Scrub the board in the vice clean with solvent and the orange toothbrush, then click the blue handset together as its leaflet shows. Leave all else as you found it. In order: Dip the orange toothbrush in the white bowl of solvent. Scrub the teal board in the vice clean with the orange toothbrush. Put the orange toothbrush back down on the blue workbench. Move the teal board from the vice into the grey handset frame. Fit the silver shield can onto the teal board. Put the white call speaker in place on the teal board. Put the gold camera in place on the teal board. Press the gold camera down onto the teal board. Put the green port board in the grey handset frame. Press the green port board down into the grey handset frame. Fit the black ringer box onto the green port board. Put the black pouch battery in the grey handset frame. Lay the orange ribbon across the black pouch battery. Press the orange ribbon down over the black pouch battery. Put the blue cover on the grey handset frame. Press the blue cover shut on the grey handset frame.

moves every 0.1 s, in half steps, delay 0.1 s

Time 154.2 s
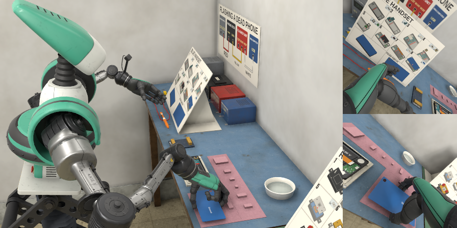C525 R521710526502600493598499518072t515504624i524590625m506590625r490541566l479540560e459660447 L475678674552543426431470434096t515512623i521394624m504394625r487393622l472396602e358674657

Rt500508501i500495501m500497500r500500497l500500497
Rm500498500
Rm500497500
Rr500500497l501500498
Rl501501498
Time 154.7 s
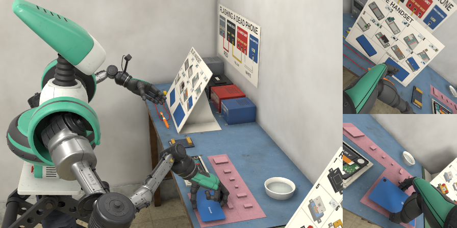C525 R521710526502600493598499518071t515504625i524590625m506590625r491541563l479540557e459660447 L475678674552543426431470434096t515512623i521394624m504394625r487393622l472396602e358674657

Rr499500497l500501498
Rr499500497l500500498
R500500500l500500498
R500494500
R500486500i500494500r500501499l500501499
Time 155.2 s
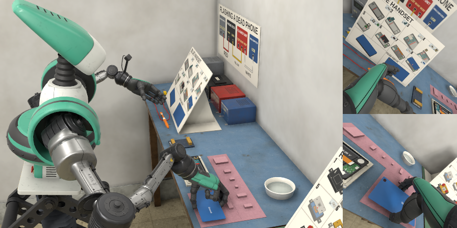C525 R521710526502600493598499518071t515504625i524590625m506590625r490540559l479540554e459660447 L475678674552543426431470434096t515512623i521394624m504394625r487393622l472396602e358674657

R500474500
R500468503
R497472520t500508500i499496500r500501499l500500499
R494478542
R490488573501500502500
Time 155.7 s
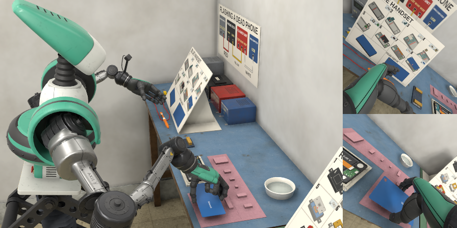C525 R521704528502600493598500518070t515504625i524588625m506589625r490541558l478541553e461659448 L475678673552543426431471434096t515512623i521394624m504394625r487393622l472396602e358674657

R486496595
R485498606500498500500e557544590
R483500608e554536595
R483500608e547532600
R483500608e541528604
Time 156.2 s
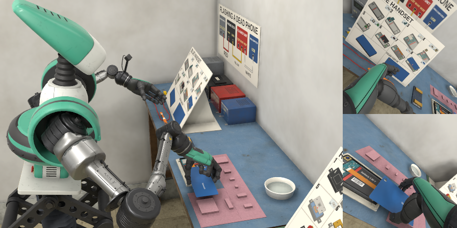C525 R517703552501600493598500518070t515504625i523589625m506589625r490542557l478541552e474670468 L475678674552543426431470434096t515512623i521394624m504394625r487393622l472396602e358674657

R485498606500498500500e534518605
R484500602e526512598
R488510574
R494520539
R498516514
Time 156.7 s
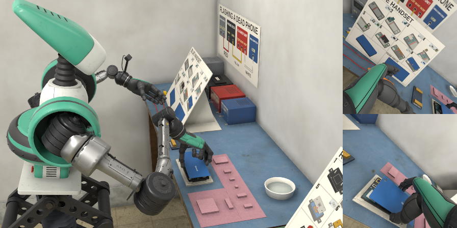C525 R513704578501600492598501519070t515504625i523589625m506589625r490542557l478541552e482675494 L475678674552543426431470434096t515512623i521394624m504394625r487393622l472396602e358674657

hold
R499500498
hold
hold
R498500501494498499500
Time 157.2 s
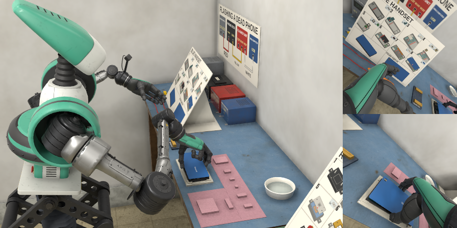C525 R513706580501600493598500519070t515504625i523589625m506589625r490542557l478541552e482676495 L475678674552543426431470434096t515512623i521394624m504394625r487393622l472396602e358674657

R498500501489498496500
R498502501489500496500
R498504501492500496500
R498504501
R498504501497500500500
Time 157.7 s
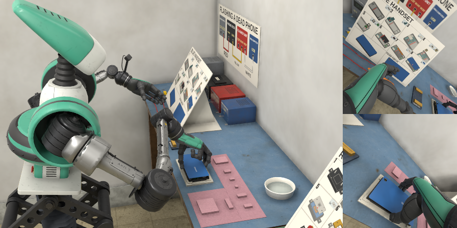C525 R512706580504599486598499520070t515504625i523589625m506589625r490542557l478541552e482676498 L475678674552543426431470434096t515512623i521394624m504394625r487393622l472396602e358674657

hold
hold
hold
Rt501504500i500498500m500498500
Rt500501500i500500501m500499500
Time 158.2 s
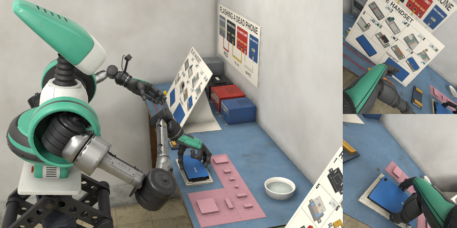C525 R512707580504599485598499520070t515504625i523589625m506589625r490542557l478541552e483676499 L475678674552543426431470434096t515512623i521394624m504394625r487393622l472396602e358674657

Rt500499500i500501500m500501500
Rt500498500i500502500m500502500
Rt500498500m500503500
Rt500498500i500503500m500503500
Ri500503500r500500502l500500502
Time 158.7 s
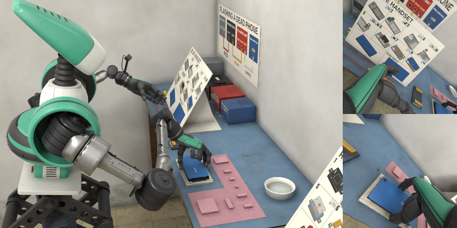C525 R512707580504599485598499520075t515502624i523591625m506591625r490542557l478541552e483676499 L475678674552543426431470434096t515512623i521394624m504394625r487393622l472396602e358674657

Rr500498503
R500496500r500499506l501498505
R500488500l501499503
R500482500r500500504l500500503
R500480500l500500502
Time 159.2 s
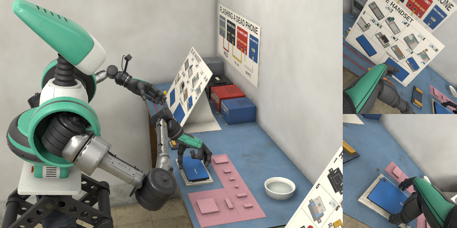C525 R512706580504599485598499520079t515500624i523594625m506593625r490540563l479539556e483675499 L475678674552543426431470434096t515512623i521394624m504394625r487393622l472396602e358674657

R499486498r500500502
hold
R502498499r500500501l501500501
hold
hold
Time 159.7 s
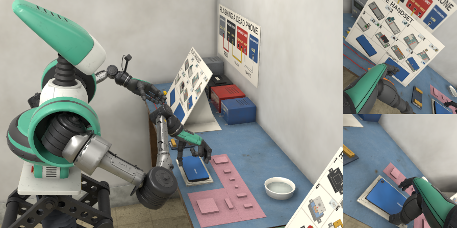C525 R512703580504599485598499520079t515500624i523594625m506593625r490540566l478539558e483675499 L475678674552543426431470434096t515512623i521394624m504394625r487393622l472396602e358674657

R500500500503500500500t500502500i500499500m500499500
Rt500510501i500495501m500495500r500500499
R499500498503500500500t500504500i500495500r500500501l500499501
R499500498503500500500t500510500i500495500m500495499r500500499l500500499
R500502497504500502500t500498499i500501499m500498500r500500501l500500501
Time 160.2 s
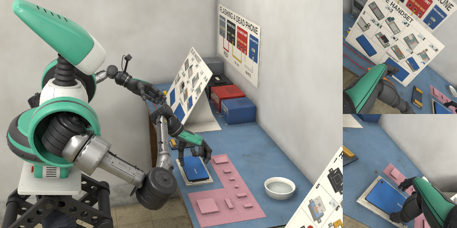C525 R512703580504599486598499520069t515506625i523590626m506590625r490540566l479539559e483675498 L475678674552543426431470434096t515512623i521394624m504394625r487393622l472396602e358674657

R500502497504500502500t500502500i500497500m500495500
Rt500501500i500496500
R500500500503500500500t500508500i500496500m500497500r500500499l500500499
R500500500503500500500t500501500m500498500r500500499l500499500
R499500498504500502500t500503500i500495500m500495500
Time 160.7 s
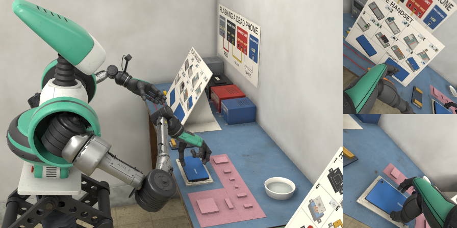C525 R512704580503599489598500520060t515510625i523585625m506584625r490540566l479539560e482676497 L475678674552543426431470434096t515512623i521394624m504394625r487393622l472396602e358674657

R499500498504500502500t500503500
R499502498503500500500i500495500m500495500
R500500500503500500500t500504500i500495500m500496500l500501500
R502500499503500500500i500498500m500498500
R502500499503500500500t501514498i500493499m500493498r500500498l501501498
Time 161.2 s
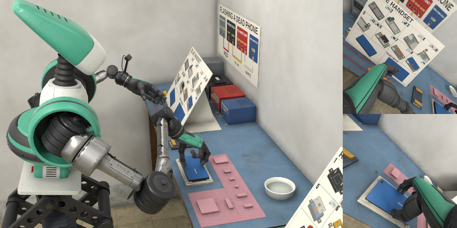C525 R512704580502600492598500520050t515515625i523580625m506578625r490540566l478538560e482676496 L475678674552543426431470434096t515512623i521394624m504394625r487393622l472396602e358674657

Rt500501500i500499500m500499500r500500501l501500500
R500502500t500510498i500493499m500495499r500500499l500500499
R500506500t499494500i500502500m500503501r500500501l500500501
R499510498
R499510498t500494501
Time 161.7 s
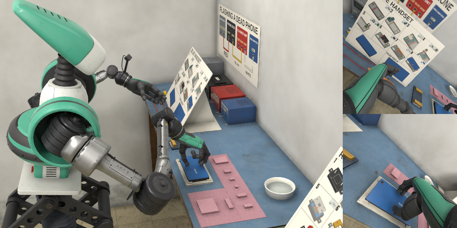C525 R512705580501600494598500520034t515524623i523573625m506573624r490540565l479539559e481677495 L475678674552543426431470434096t515512623i521394624m504394625r487393622l472396602e358674657

R500508500
R500508500
R500508500t500499500i501501501
hold
hold
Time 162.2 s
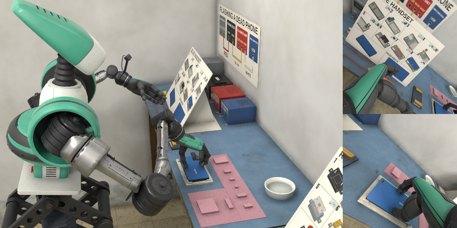C525 R512706580502600494598500520043t515518624i523576625m506576625r490540566l479539560e481677495 L475678674552543426431471434096t515512623i521394624m504394625r487393622l472396602e358674657

R500494500
R499480498t500497500i500503500m500501500e508488501
R503464488501502492500t500498500
R507458472501506482500t500497500i500502500m500503500
R510464460502510473500i500502500m500503500
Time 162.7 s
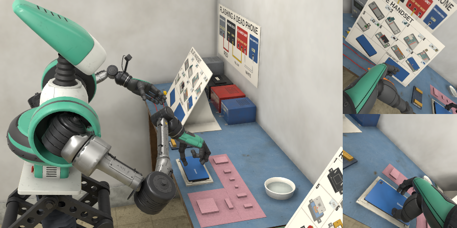C525 R513702579504600494598497519047t515516624i524578625m506577625r490540566l479539560e482675494 L475678674552543426431470434096t515512623i521394624m504394625r487393622l472396602e358674657

R514476452503512468500t500498500i500502500m500503500
R516482451502512466500t500497500i500503500m500503500
R516484451501512464500
R514484452502514463500t500496500i500504500m500504500e490490457
R513484450504514465500t500498500i500502500m500502500
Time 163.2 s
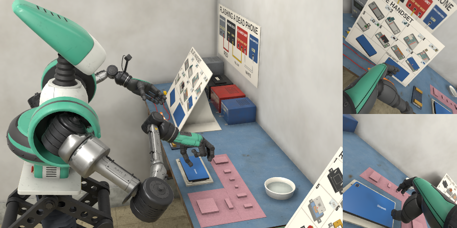C525 R518695567532595495594469509054t515513624i524581626m506581625r490540566l479539560e480674483 L475678674552543426431470434096t515512623i521394624m504394625r487393622l472396602e358674657

R516484451504512465500t500495500i500505500m500504500
R516486451501512464500t500498500i500502500m500502500
R516486451502514463500t501495500i500505500m500505500
R517486450504514465500t501498500i500502500m500502500
R517486452502512466500t500495500i500505500m500505500e487490470
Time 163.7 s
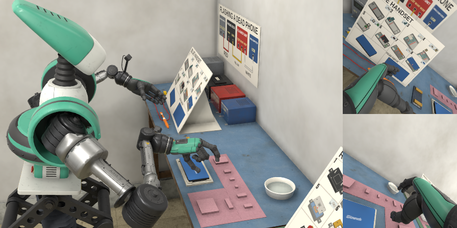C525 R522690555558581492581442498062t514508624i524585626m506585625r490540566l479539560e476672472 L475678674552543426431470434096t515512623i521394624m504394625r487393622l472396602e358674657

R515488456502510469500e491488474
R510492473500506480500
R503498490500504493500
hold
hold
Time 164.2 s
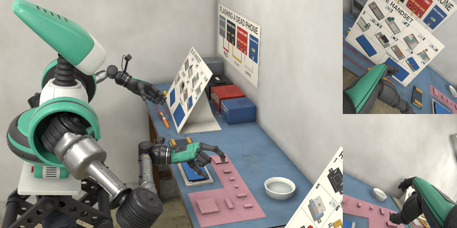C525 R527687545576564488563423491072t515503624i524591626m506591625r490540566l479539560e474670467 L475678673552543426431470434096t515512623i521394624m504394625r487393622l472396602e358674657

hold
hold
hold
hold
hold
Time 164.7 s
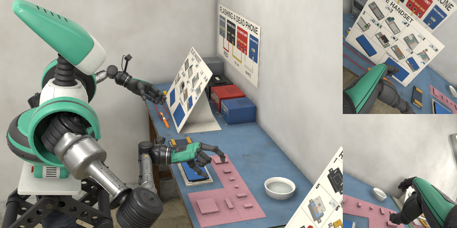C525 R527687545576564488564423490073t515503624i524591626m506591625r490540566l479539560e474670467 L475678674552543426431470434096t515512623i521394624m504394625r487393622l472396602e358674657

hold
hold
hold
hold
hold
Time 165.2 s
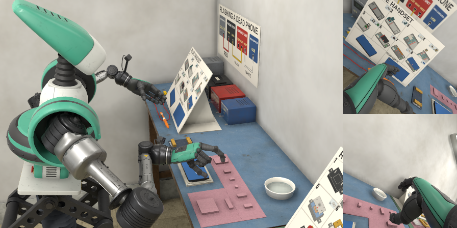C525 R527687545576564488564423490073t515503624i524591626m506591625r490540566l479539560e474670467 L475678674552543426431470434096t515512623i521394624m504394625r487393622l472396602e358674657

hold
hold
hold
hold
hold
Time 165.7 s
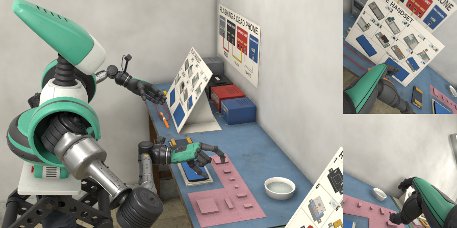C525 R527687545576564488564423490073t515503624i524591626m506591625r490540566l479539560e474670467 L475678674552543426431470434096t515512623i521394624m504394625r487393622l472396602e358674657

done
